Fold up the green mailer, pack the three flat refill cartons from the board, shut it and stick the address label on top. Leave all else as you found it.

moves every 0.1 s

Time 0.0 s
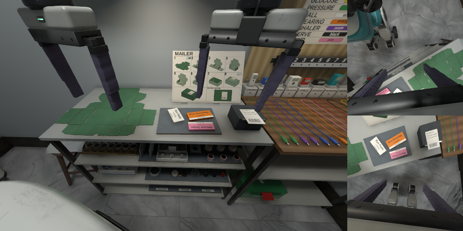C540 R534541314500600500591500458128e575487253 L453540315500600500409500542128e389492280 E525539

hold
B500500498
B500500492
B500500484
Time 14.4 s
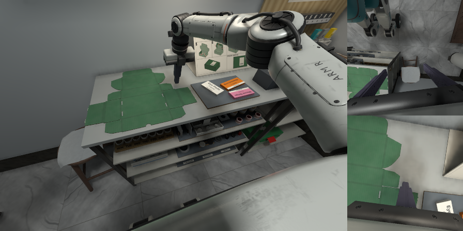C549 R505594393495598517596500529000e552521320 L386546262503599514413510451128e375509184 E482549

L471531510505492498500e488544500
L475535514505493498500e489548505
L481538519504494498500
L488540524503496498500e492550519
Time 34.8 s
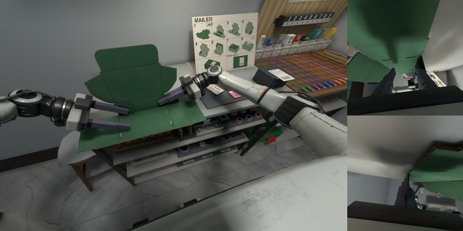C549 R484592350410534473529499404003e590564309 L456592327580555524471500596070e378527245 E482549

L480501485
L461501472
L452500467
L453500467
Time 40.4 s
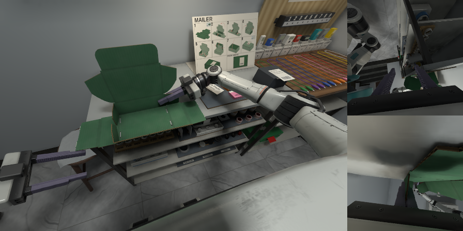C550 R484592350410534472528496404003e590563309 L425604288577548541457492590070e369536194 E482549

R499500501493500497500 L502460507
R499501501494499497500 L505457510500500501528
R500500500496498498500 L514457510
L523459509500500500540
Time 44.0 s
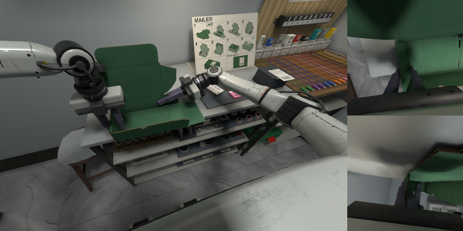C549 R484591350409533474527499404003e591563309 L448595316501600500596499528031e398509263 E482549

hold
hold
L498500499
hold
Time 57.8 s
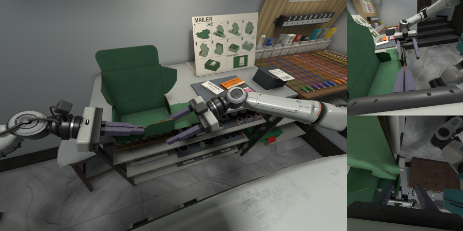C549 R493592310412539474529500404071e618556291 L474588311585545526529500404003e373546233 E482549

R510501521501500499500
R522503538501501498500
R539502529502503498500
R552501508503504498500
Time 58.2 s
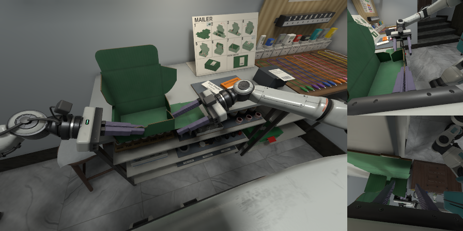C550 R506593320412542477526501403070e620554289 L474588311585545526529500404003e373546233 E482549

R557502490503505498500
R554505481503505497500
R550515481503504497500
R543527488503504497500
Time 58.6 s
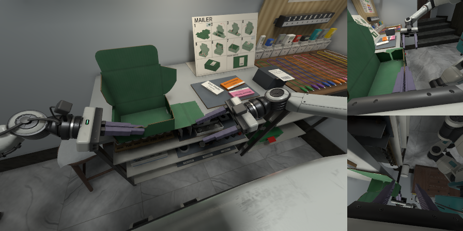C549 R529598314412546486519505402070e632537273 L474588311585545526529500404003e373546233 E482549

R526532509503504497500
R508528526503504497500
R499503522502502498500
R498475509501501499500
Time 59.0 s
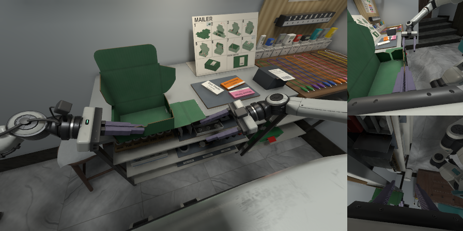C550 R532603321413549491515508401070e632538273 L474588311585545528531500405003e373545233 E482549

R495460505
R490458506
R483457506
R476457502
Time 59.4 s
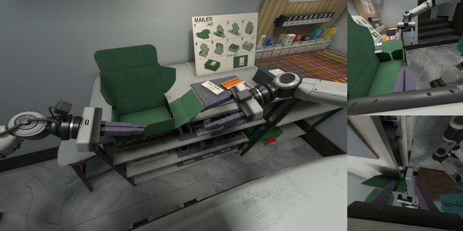C549 R527585323414550492514508401070e633535272 L474588311585545526529500404003e373546233 E482549

R467461499
R461466497
R458474495e487518524
R458482493501499499500e485515527
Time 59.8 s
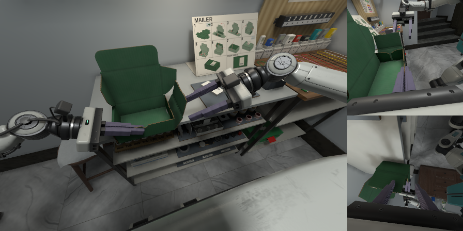C549 R510572321414550492515509401070e629541279 L474588311585545526529500404003e373546233 E482549

R465490493507497492500e479513532
R473496494514494483500e472510539
R479503495519492475500
R482510496521491470500
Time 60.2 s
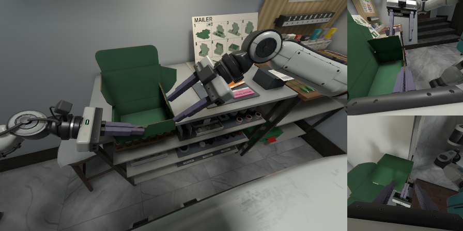C549 R499571318432574497529524407070e616545297 L474588311585545526529500404003e373546233 E482549

R485517498522491467500
R488522499522491465500
R493525502520490465500
R498524505516490467500e432479525
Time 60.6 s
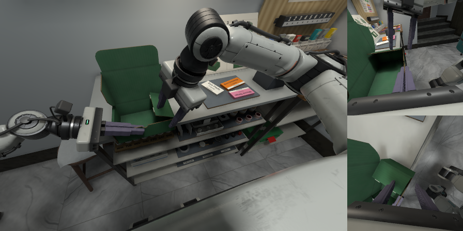C549 R494580319475595518556529422071e586538317 L474588311585546526529500404003e373546233 E482549

R499519505508494475500e449485514
R497514503500498485500
R497511501492499492500
R499511500488499495500
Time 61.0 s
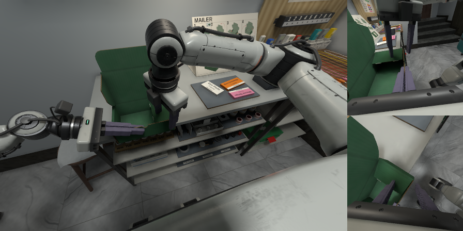C549 R493586320496599514564514424070e569535321 L474588311585546526529500404003e373546233 E482549

R500511500488500497500
R502512500490499497500
R505513501493496498500
R509514502495490498500
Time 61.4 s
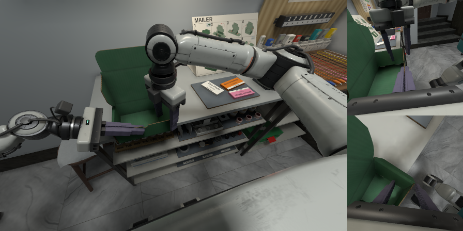C549 R495590321500600502568502426071e568537321 L474588311585546526529500404003e373546233 E482549

R512513503497477499500
R514510506498463500500
R512509512499454500500
R508508518500451499483e507498499
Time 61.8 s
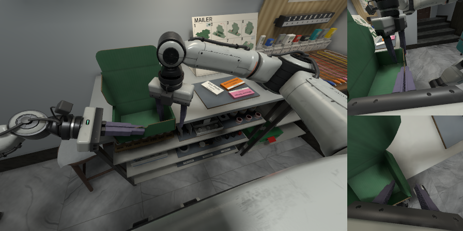C549 R500594324500600500597500475071e573540320 L474588311585546526529500404003e373546233 E482549

R501506521500450499500
R495503520500453500460
R494501512500470500460
R496499504501489500460
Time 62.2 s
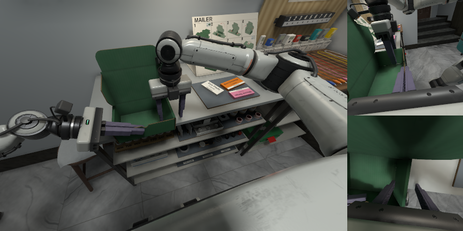C549 R498595331500600499596500529071e572539320 L474588311585545526529500404003e373546233 E482549

hold
hold
R500500500500501500460
R502500501500501499468
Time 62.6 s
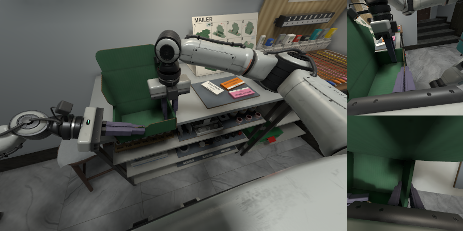C549 R497595331499600500596501529023e572539320 L475588311586544526529500404003e373546233 E482549

hold
hold
hold
hold
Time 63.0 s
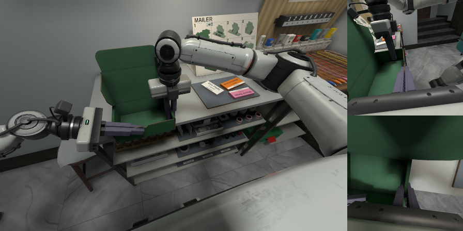C549 R498595331500600500596500529009e572539320 L474588311585545526529500404003e373546233 E482549

hold
R500508499
R500515499
R500520499
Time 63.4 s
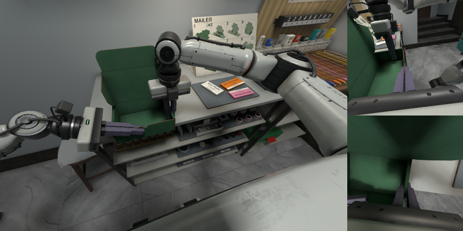C549 R498596332500600501596500529009e572540321 L474588311585546526529500404003e373546234 E482549

R500525499
hold
hold
R500510499
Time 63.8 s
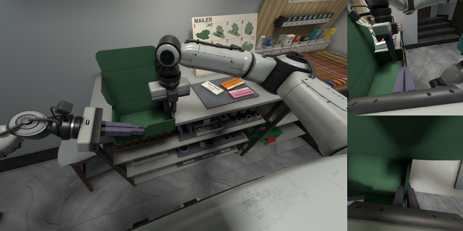C549 R498597332500600501596500529009e572541321 L474588311585546526529500404003e373546234 E482549

R501502499498500499514
R500500499
hold
R500500499
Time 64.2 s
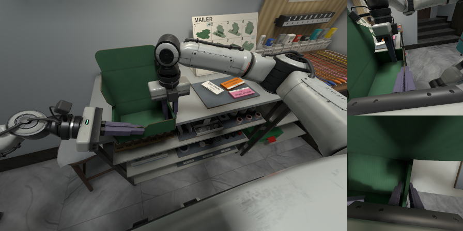C549 R498597331500600500596500529024e571540320 L474588311585545526529500404003e373546233 E482549

hold
hold
R500497500
R499482503
R498466505
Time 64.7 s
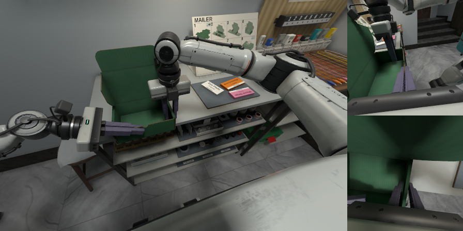C549 R498594331500600500596500529024e571539321 L474588311585545526529500404003e373546233 E482549

R498458506e495473501 Le500499500
R498461506500496500476e496467500
R497475507500479500500e494479500
R496491508500460500500e495493500
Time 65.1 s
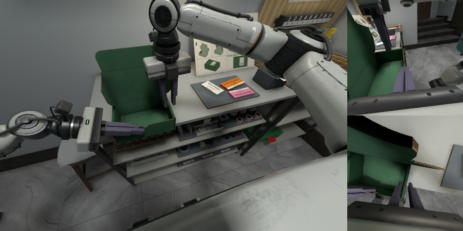C549 R497579334500600500591500541011e569528321 L474588311585545526529500404003e373545233 E482549

R496501505500451500500e497499500
R497505501500452500500
R499508500500470500500
R500512500500489500500
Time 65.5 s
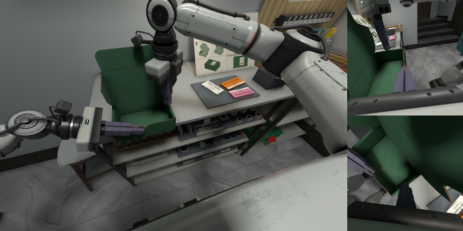C549 R496579335500600500552500585000e567529321 L474588311585545526529500404003e373545233 E482549

R500514500
R500514500
R501513501
hold
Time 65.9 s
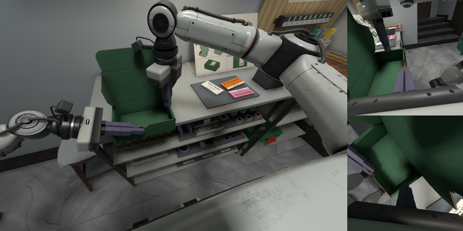C549 R495582336500600500548500588000e568530321 L474588311585546526529500404003e373545234 E482549

hold
hold
hold
R502500501500495500500
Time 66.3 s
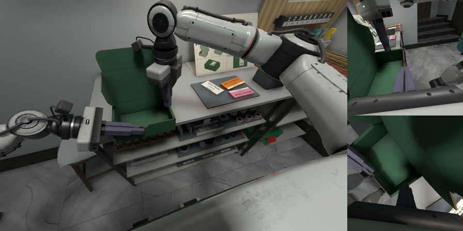C549 R495582336500600500548500588000e568530321 L474588311585546526529500404003e373545234 E482549

R507487503500489500540
R523476509500486500540e519480496
R540474515500484499540e532479493 L500500501
R549484524500484499540e537482490 L499500505
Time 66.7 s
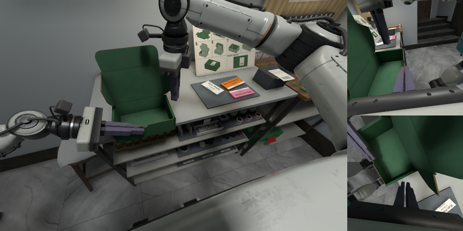C549 R505574339501600500530500596017e575525320 L474588311585545526529500404003e373546234 E482549

R551494531500485499540e534490490 L497500510
R551498535500485499535e529498491 L496500512
R550499536500485498500e523501492 L497500512
R550501536501485498500e519502493 L496501512
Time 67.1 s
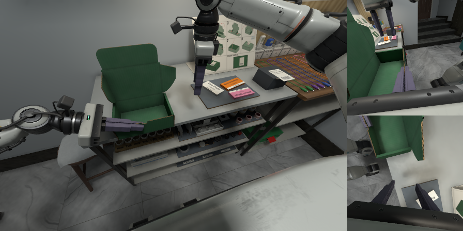C549 R527573353502600500507500600073e588523315 L473588315585545525529500404003e374546236 E482549

R550501536501485498500e517502493 L496500511
R550502536501485498500e513501494 L498500506
R549503536501485498500e509501496
R549504536501485499500e505503499 L500500501
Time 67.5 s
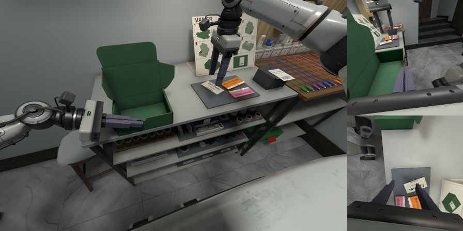C549 R549574369504600501485500599073e594523313 L472588318585545526529500404003e375546238 E482549

R549506536501485499500e501502501
R549511536501484498500e498501500
R548515534501484498500
R544521530501485498500
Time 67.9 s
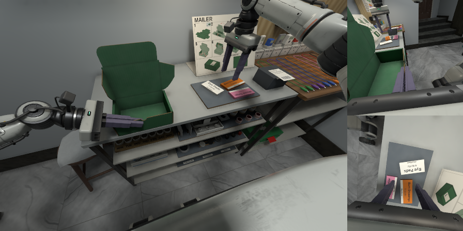C549 R571578384505600501462500593073e593524313 L472588318585545526529500404003e375546238 E482549

R537526525501487498500
R524520516501491498500
R510509508
R502502504
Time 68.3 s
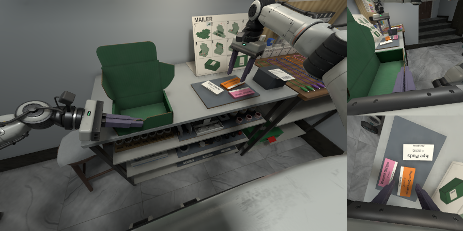C549 R582586391506600502450501587073e589527315 L472588318585545526529500404003e375546238 E482549

R500501502501500500500
hold
R499500500
R499501500501500499500
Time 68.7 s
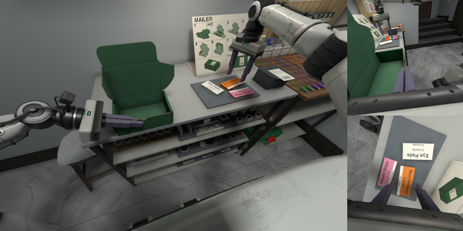C549 R582586391506600503450500587073e590527315 L472588318585545526529500404003e375546238 E482549

R501511502502500497500
R502522504503500494500
R502526503503500495500
R500523501
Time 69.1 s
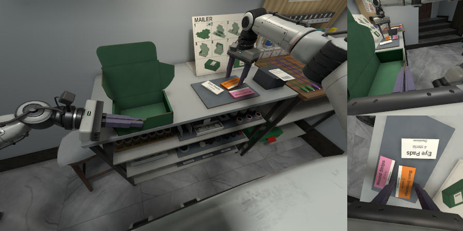C549 R582593392512599507450500587073e592531315 L472588318585545526529500404003e375546238 E482549

R501514500
R500505500
hold
R500500500500500500460
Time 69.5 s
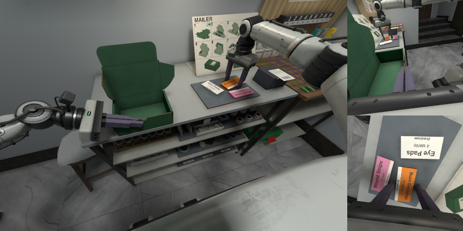C549 R582597392512599507450500587073e592532314 L472588318585545526529500404003e375546238 E482549

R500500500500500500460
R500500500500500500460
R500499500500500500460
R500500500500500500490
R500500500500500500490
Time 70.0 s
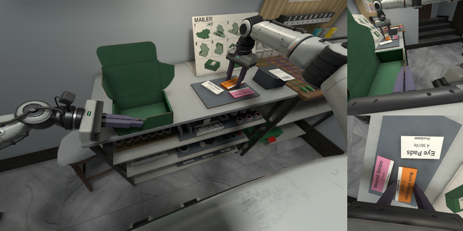C549 R582597392512599507450500587056e592532314 L472588318585545526529500404003e375546238 E482549

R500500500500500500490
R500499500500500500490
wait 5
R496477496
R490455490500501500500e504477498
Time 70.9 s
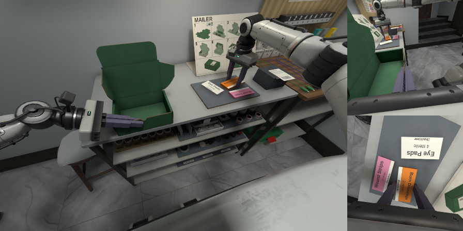C550 R582593392512599507450500587056e593531314 L472588318585545526529500404003e375546238 E482549

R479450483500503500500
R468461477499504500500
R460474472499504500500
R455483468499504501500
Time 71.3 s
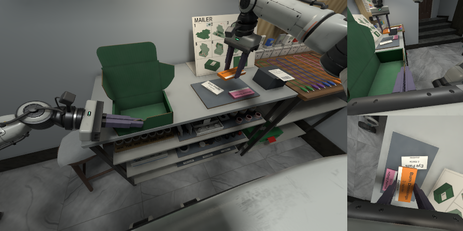C549 R569576383513599507454499589056e595524312 L472588318585545526529500404003e375546238 E482549

R453490466499504501490
R452494465499505500490e494496502
R452497464499505500490e492496503
R452499464499504501500e487497506
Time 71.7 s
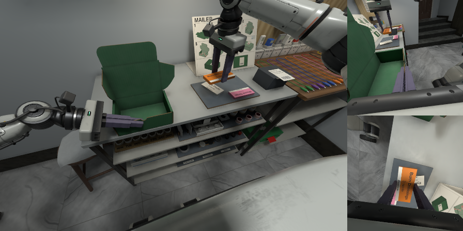C549 R549572368514599507461499592056e594522313 L472588318585545526529500404003e375546238 E482549

R452500464498504501500e485492505
R452501464499504501500e481489506
R451501465499504500500e475492508
R450501467499504500500e471492508
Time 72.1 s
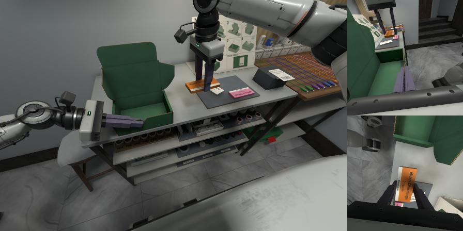C549 R528573353514599506466499594056e585518316 L472588318585545526529500404003e375547238 E482549

R449501469499504501500e467486506
R449500471500503501500e463486505
R448500475500502500500e458492505
R446500478e454496504
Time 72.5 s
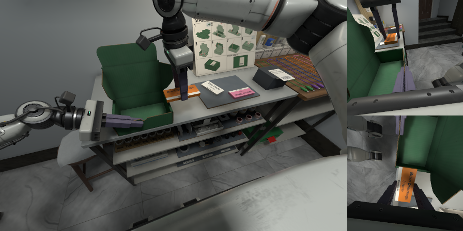C549 R506573340514599505471500596056e569513318 L472588318585545526529500404003e375546238 E482549

R444501481499500501500e451498501
R445505486e450500498
R451518492
R460530497
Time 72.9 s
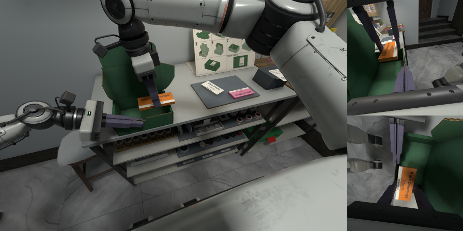C549 R483576334514599503471501596056e547514318 L472588318585545526529500404003e375546238 E482549

R477534501 L500500500
R493533502
R500532502
R501531501
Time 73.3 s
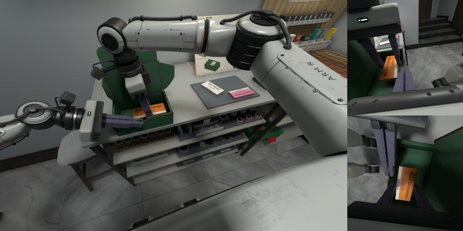C549 R477590334513599504471500596056e542522318 L472588318585545526529500404003e375546238 E482549

R500525500e502508501
R501517500e499506501
R500508500e500505501
Re500503501
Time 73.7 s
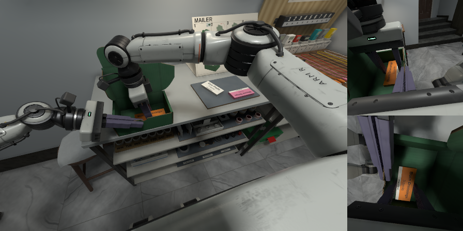C549 R477598334514599504471500596056e541526319 L472589318585545526529500404003e375547238 E482549

hold
hold
R501505500500500500511
hold
hold
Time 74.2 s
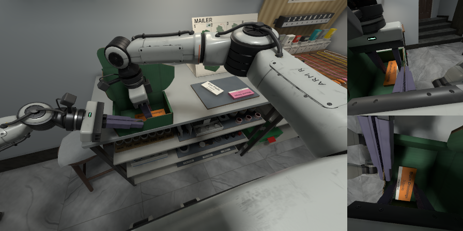C549 R477598334514599504471500596057e541526319 L472589318585545526529500404003e375547238 E482549

hold
hold
hold
R499486499
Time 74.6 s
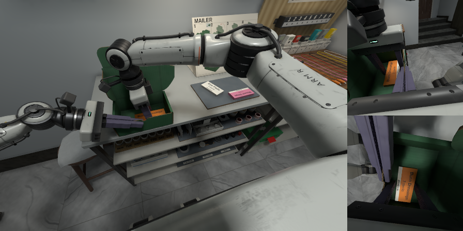C549 R477599334514599504471500596067e542526319 L472589318585545526529500404003e375547238 E482549

R498463496
R505448495
R518449497e517473498
R534461503e532478500
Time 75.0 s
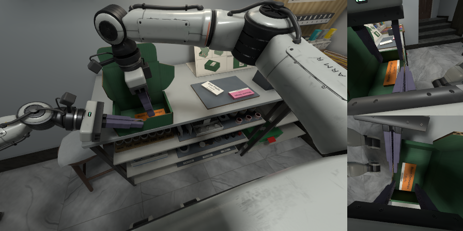C549 R480580332513599505471499596067e545517318 L472588318585545526529500404003e375547238 E482549

R547478509e546488502
R554491513499500500500
R556497516
R556499517499500501500
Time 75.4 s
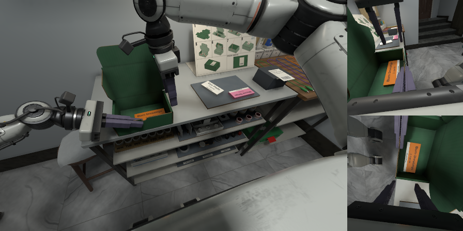C549 R502574338513599504471499596067e566514319 L472588318585545526529500404003e375546238 E482549

R555499518499500502500e552504492
R555500519e547504489
R554500519499499501500e544506487
R554500520499499502500e542508485
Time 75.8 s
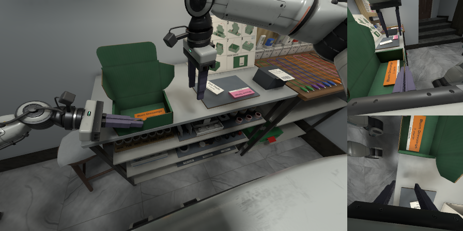C549 R526573346509599503470500595067e588517314 L472588318585545526529500404003e375546238 E482549

R555500520499500502500e536508485
R554501520499500501500e532507484
R554502521499500501500
R554503522500500502500
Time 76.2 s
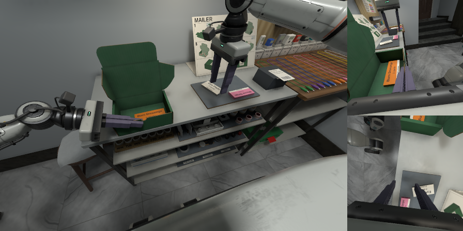C549 R550574355506600502470500595067e603520307 L472588318585545526529500404003e375546238 E482549

R554505521500499502500
R553508521499499502500
R551512522499500502500
R547518523500500502500e509506493
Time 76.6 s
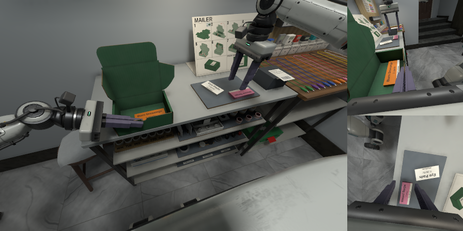C549 R573577364502600500469501595067e611524302 L472588318585545526529500404003e375547238 E482549

R542525522e504505498
R530522517500500501500
R516513510
R505505504
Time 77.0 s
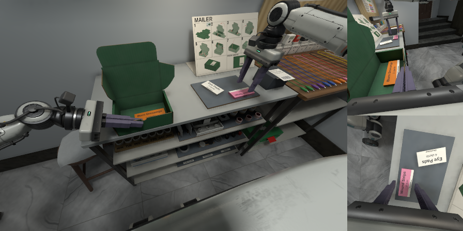C549 R586586371499600499469501595067e612526301 L472588318585545526529500404003e375546238 E482549

hold
hold
hold
R501513502
